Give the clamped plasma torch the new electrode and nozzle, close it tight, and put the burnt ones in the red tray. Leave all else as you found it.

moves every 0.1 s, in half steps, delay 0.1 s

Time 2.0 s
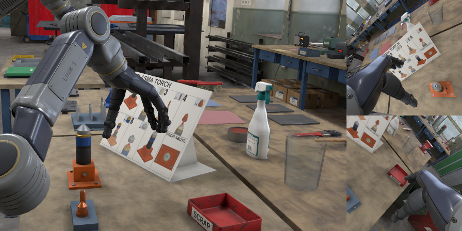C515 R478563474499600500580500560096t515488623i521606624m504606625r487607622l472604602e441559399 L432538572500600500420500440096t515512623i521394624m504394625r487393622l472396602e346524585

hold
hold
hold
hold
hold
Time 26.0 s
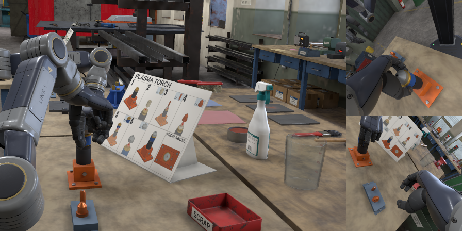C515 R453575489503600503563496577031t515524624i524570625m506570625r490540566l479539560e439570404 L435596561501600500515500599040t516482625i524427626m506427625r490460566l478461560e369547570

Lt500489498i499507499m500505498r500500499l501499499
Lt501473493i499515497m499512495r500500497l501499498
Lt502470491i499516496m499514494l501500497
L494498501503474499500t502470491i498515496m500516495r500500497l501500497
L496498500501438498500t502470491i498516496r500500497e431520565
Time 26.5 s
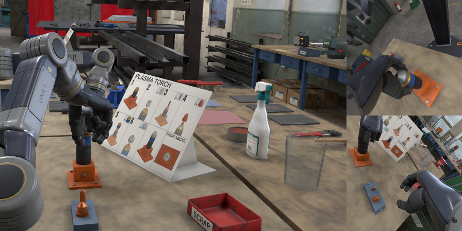C515 R453575489503600503563496577031t515524624i524570625m506570625r490540566l479539560e439570404 L435596562500600501515499599035t516479624i525429625m505429625r490460563l479461557e367548571

L494498501499416497500t503467489i497517496m500517494r500500497l500500498
L494498501498402499500t504463486i497519495m499519493r500500497l500500498
L497498501498394499500t506460484i497520494m499520492l500500498e401522553
L497498501498398499500i497521494r500499497l500499498
L496498500499404497500l500499498
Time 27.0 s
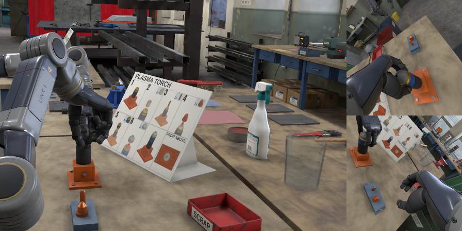C515 R453575489503600503563496577031t515524624i524570625m506570625r490540566l479539560e439570404 L435596562500600501436499577035t515478624i524429625m505429625r490460559l479460554e342553587

L497498498501410498500t505461485m500521492r500499498l500499498e448476522
L497498498500414500500
L497498498498418499500
L497498498499420497500r500499499l500499499e507476500
L497498498501420498500
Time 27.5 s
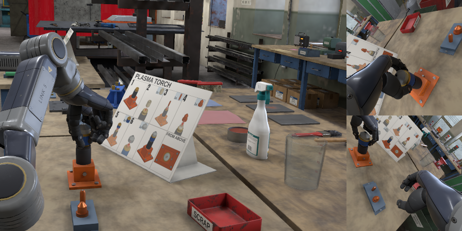C515 R453575489503600503563496577031t515524624i524570625m506570625r490540566l479539560e439570404 L435596562500600500400500507035t515478624i524428625m505429625r490459557l478459552e335546591

L497498498500414500500
L498498499500406500500e560480479
L498498499502400501500
L498498499502396501500e592492454
L498498499500392500500
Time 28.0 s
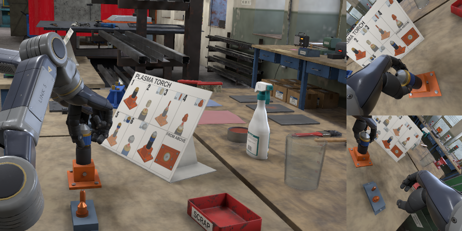C515 R453575489503600503563496577031t515524624i524570625m506570625r490540566l479539560e439570404 L435596562500600500423500436035t515478624i524428625m505429625r490458556l478458551e346543587

L498498499501390498500e591506437
L498498499502404501500t503475493i498513497m500513496r500499500
L498498499502438501500t501496500i500502500m500502500r500499500
L497498498502470501500t500501500i500499500m500499500r500501500
Lt500502500i500497500m500498500r500501500
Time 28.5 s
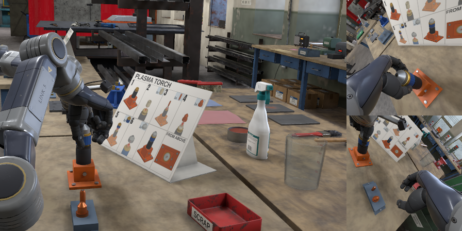C515 R453575489503600503563496577031t515524624i524570625m506570625r490540566l479539560e439570404 L435596562501600501500501400037t515480625i524428626m505428626r490457556l478458551e366545573

Lt501502500i500496500m500497500
Lt501506500i500494500m500495500r500500501l500501501
Lt500507500i500493500m501493500r500502503
Lt500504500i500497500m501496500r500501506l501502505
L499500502500510500500t500501500l501501504
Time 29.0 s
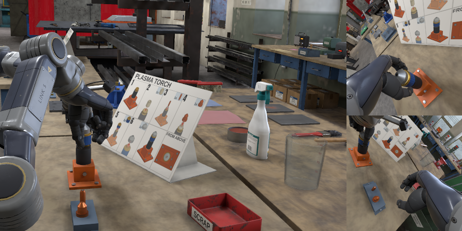C515 R453575489503600503563496577031t515524624i524570625m506570625r490540566l479539560e439570404 L435596561500600501502501400052t515487625i524420626m505420626r490460558l478459552e367545572

L498500503500550500500t500499500r500500503l501502504e465486533
L496498502500590500500r500500502l500500504
L494496501500608500500r500500502l500500504e412488565
L496498500498612499500r500500502l500500502
L496498500500612500500r500500502e405506549
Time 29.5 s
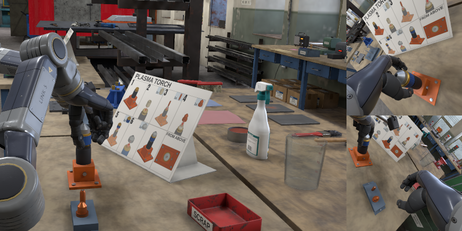C515 R453575489503600503563496577031t515524624i524570625m506570625r490540566l479539560e439570404 L435596562500600501448501414051t515486625i524420626m506420626r490460564l478461558e355542582

L498498499500608500500e421498536
L498498499498596499500l500500501e435500525
L500496500498584499500
L499494502499580497500
L497498501498580499500
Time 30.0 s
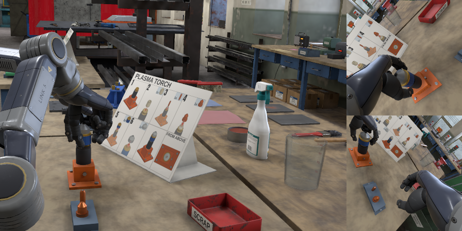C515 R453575489503600503563496577031t515524624i524570625m506570625r490540566l479539560e439570404 L435596562499600501400499499051t515486625i524420626m506420626r490460565l478461560e335545591

L499498502498580499500
L500500500500582500500e529530487
L498500499500588500500
L498498499500594500500
L498500499501602498500e586500460
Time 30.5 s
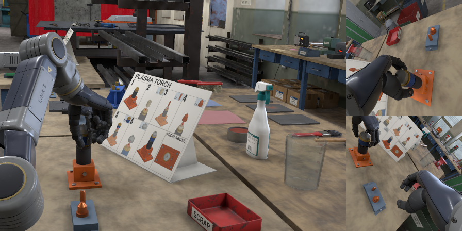C515 R453575489503600503563496577031t515524624i524570625m506570625r490540566l479539560e439570404 L435596562499600500423499563051t515486625i524420626m506420626r490460566l478461560e340552589

L499500497501606498500t500495500i499506500m500506500
L498498499502598501500
L497498498502590501500t500495500i500506500m500506500
L497496498502568501500t500496500i500506500m500506500
L496496500502532501500t500496500i500506500m500506500
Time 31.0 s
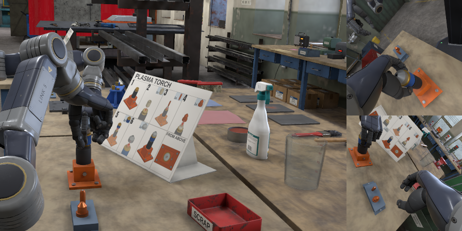C515 R453575489503600503563496577031t515524624i524570625m506570625r490540566l479539560e439570404 L435596562500600499510500600040t516482625i524426626m506426626r490460566l478461560e369547570

L496498500503508499500t499499499i500502499m500502499
Lt500484497i499508498m500507497r500500499l501500498
Lt501468491i498515496m500514494r500500497
Lt503458485i498520494m500519492l501500497
L496498502502480501500t503460485i498520494m500519492r500500497e481498519
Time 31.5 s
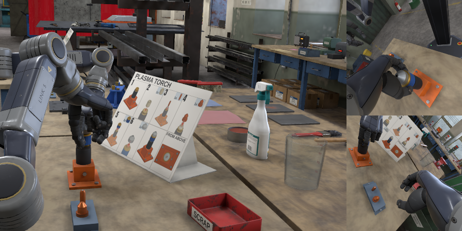C515 R453575489503600503563496577031t515524624i524570625m506570625r490540566l479539560e439570404 L435596562500600500517500598036t516480624i524429625m506429625r490460564l479461558e370547569

L496498502500446500500t503459484i497522493m499521491r500500497l501500497
L494498501501420498500t503460484
L494498501499404497500r500500497l500499498e403528569
L497498501498396499500m500521492l500500498
L497498501498396499500r499499497l500500498
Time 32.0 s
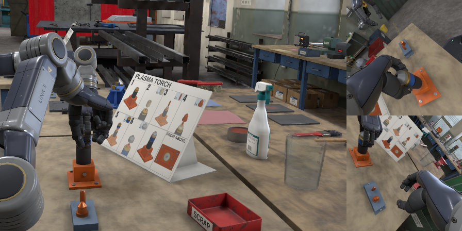C515 R453575489503600503563496577031t515524624i524570625m506570625r490540566l479539560e439570404 L435596562500600501456499590035t516479624i523429625m505429625r491460560l479461554e348552585

L497498501499402497500e425490533
L497498501499408497500l500499498
L497498501501416498500
L496498500500420500500r500499499l500499499
L496498500500422500500
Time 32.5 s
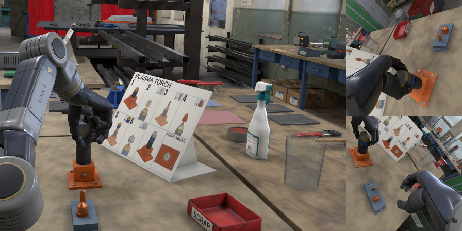C515 R453575489503600503563496577031t515524624i524570625m506570625r490540566l479539560e439570404 L435596562500600501405500533035t516479624i523429625m506429625r490459557l479460552e335548591

L497498501501422498500
L496498500501420498500r500499499l500499499
L496498500500412500500
L498498499500404500500
L498498499500398500500e584490460
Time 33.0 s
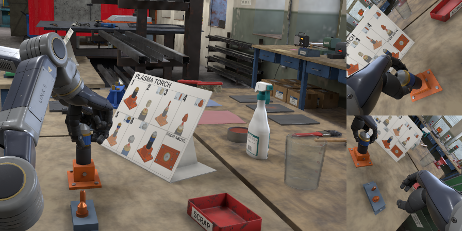C515 R453575489503600503563496577031t515524624i524570625m506570625r490540566l479539560e439570404 L435596562500600500409500458035t515479624i523429625m506428626r490458556l478459551e341540589

L497498501500394500500
L497498501502392501500
L496498500502394501500t503468489i498518495m500518493r500499500e584510437
L496498500502424501500t501487498i499507499m500507498
L497498498500462500500t500501500i500499500m500499500r500501500
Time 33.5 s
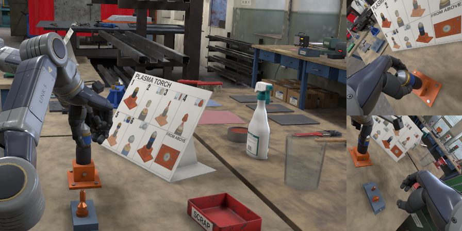C515 R453575489503600503563496577031t515524624i524570625m506570625r490540566l479539560e439570404 L435596562501600500484500401035t515479624i523429625m506429626r490457556l478459551e363540576

L497498498500486500500t500502500i500498500m500498500r500501500
Lt500502500i500497500m500497500
L496498500t500503500i500497500m500497500
L497498501500500500500t500507500i500492500m500493500r500501502l500500503
L497498501t500505500m500495500r500501506l500501503
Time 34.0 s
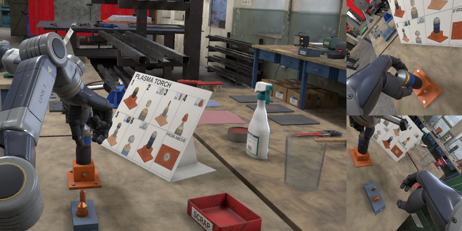C515 R453575489503600503563496577031t515524624i524570625m506570625r490540566l479539560e439570404 L435596561500600501502501400043t515482624i524425626m506425626r490458556l478459551e367541572

L497500501500504500500t500502500i500498500m500498500r500501505l501502506
L497500501500538500500l500501503
L496498502500580500500t500499500r500500502l501502503e439486552
L496498502500604500500r500500502l501501503
L496498500500610500500e408494560
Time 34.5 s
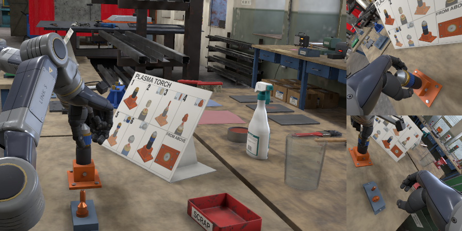C515 R453575489503600503563496577031t515524624i524570625m506570625r490540566l479539560e439570404 L435596562500600501473501404051t515486624i524421626m506420626r490459562l478461556e361540578

L497498498498612499500r500500502
L498498499498610499500r500500502l500500501e411496541
L498498499498600499500
L497496501499586497500r500500502e452510520
L500498500499578497500
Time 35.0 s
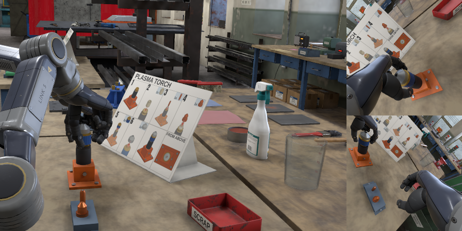C515 R453575489503600503563496577031t515524624i524570625m506570625r490540566l479539560e439570404 L434596561499600501402499479051t515486624i524421626m506420626r490459565l479461559e337540591

L500498500498576499500
L498500499500576500500
L497498501500578500500
L498498499500584500500
L498498499500590500500
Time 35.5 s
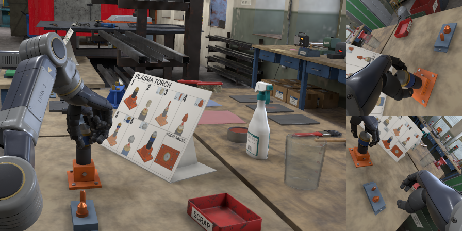C515 R453575489503600503563496577031t515524624i524570625m506570625r490540566l479539560e439570404 L434596562500600501409499542051t515486624i524421626m506420626r490459566l479461559e336548590

L498500499500598500500
L498500499500606500500t500499500i500501500m500502500
L498500499500604500500t500495500i500505500m500506500
L498498499503594499500i500505500
L498498499503582499500t500495500i500506500m500506500
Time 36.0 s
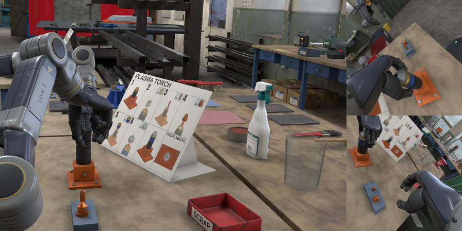C515 R453575489503600503563496577031t515524624i524570625m506570625r490540566l479539560e439570404 L435596562500600500487500599045t515484625i524424626m506424626r490459566l479461559e362549576

L497496498502550501500t500496500i500506500m500506500
Lt500501500i500506500m500506500
Lt500499499i500502499m500502499
Lt500483497i499508498m500507497r500500498l500499499
Lt502467491i498515496m500514494r500500497l501499498
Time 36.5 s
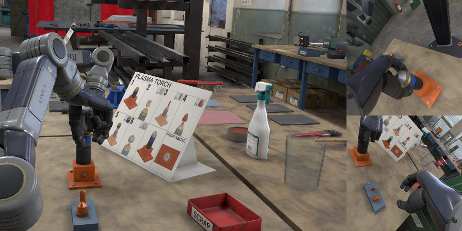C515 R453575489503600503563496577031t515524624i524570625m506570625r490540566l479539560e439570404 L435596561500600500517500598039t515483625i524429626m506430626r490459566l479461559e370547569

L496498502503494499500t504458485i497521494m499520492l501500497
L494498501501466498500t504460485r500500497l501500497e463506541
L494498501500432500500t505460485i497523493m499521491r499500497
L494496501500414500500t504460485l500500498
L494496501498406499500r500500497l500500498e404526560
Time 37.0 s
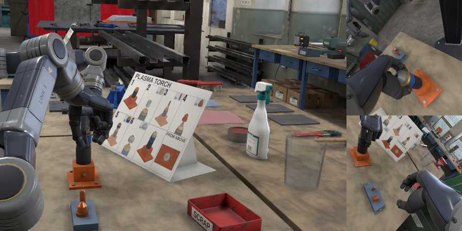C515 R453575489503600503563496577031t515524624i524570625m506570625r490540566l479539560e439570404 L435596562500600501492499600035t515479624i523429625m505430625r490459562l479461556e361549577

L494496501499400497500
L496496500499400497500r500499497l500499498e416502540
L496494500499406497500
L496494500498412499500e454466521
L496494500498416499500m501521491r500499498l500499499
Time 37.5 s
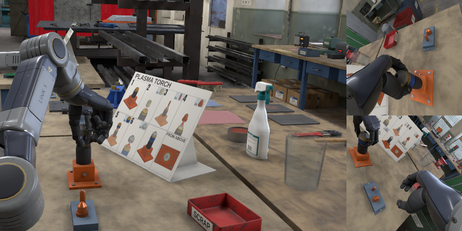C515 R453575489503600503563496577031t515524624i524570625m506570625r490540566l479539560e439570404 L435596562500600501413499550035t514479624i523429625m504430625r490459558l479460553e336549590

L496494500501420498500e490466505
L496494500501422498500
L495494497501418498500
L495492497501416498500
L497492498500412500500e555474480
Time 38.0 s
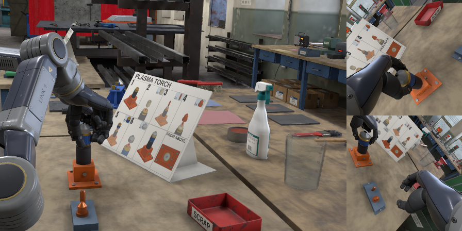C515 R453575489503600503563496577031t515524624i524570625m506570625r490540566l479539560e439570404 L435596562500600500403500476035t514479624i523429626m506430626r490458556l478459552e339541590

L497492498500406500500e574476468
L497492498501402498500e582486459
L497492498503400499500e588494449
L497492498502410501500
L499494497502428501500
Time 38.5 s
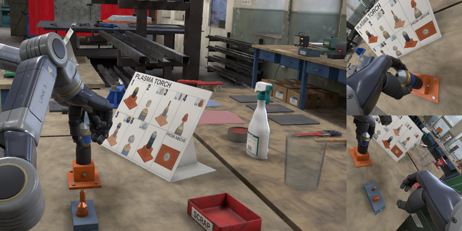C515 R453575489503600503563496577031t515524624i524570625m506570625r490540566l479539560e439570404 L434595562500600500457500410035t515479624i523429626m506430625r490458556l478459552e358538580

L498498499500452500500
L498498499500478500500
hold
hold
hold
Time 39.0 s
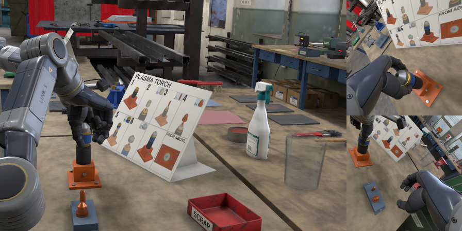C515 R453575489503600503563496577031t515524624i524570625m506570625r490540566l479539560e439570404 L435595562500600500485500401035t515479624i523429626m506430625r490458556l478459552e363540576

L498484499
L498470499500504500500
L496454500500518500500e487468509
L494442501500536500500
L495430504501552498500
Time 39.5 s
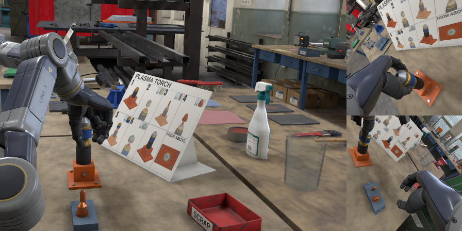C515 R453575489503600503563496577031t515524624i524570625m506570625r490540566l479539560e439570404 L435587561500600500475500403035t515479624i523429626m506430625r490458556l478459552e360534578

R495498504 L493430512500560500500
R491498525500496500500 L480448539500562500500
R485500550500492500500 L468472570500560500500e396500553
R478500573500488500500 L463488590500556500500e390512547
R474500590500484500500 L461496596498552499500e395524536
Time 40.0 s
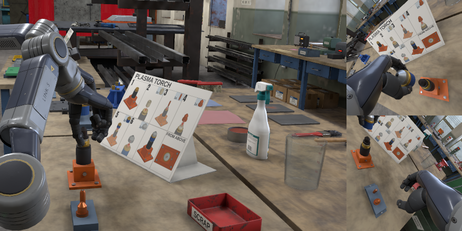C515 R452575494502600504561496579031t515524624i524570625m506570625r490540566l479539560e441569408 L431575569500600501432501427035t515479624i523429626m506430625r490458556l478459552e343530588

R473500596501484498500 L460498595498550499500
R471500595501484498500e524478579 L460498595500548500500
R472500593500484500500e517476582 L461498593501548498500
R475500593501484498500e511482580 L461498593501550498500
R473502592503484499500e505486579 L461500593502550501500
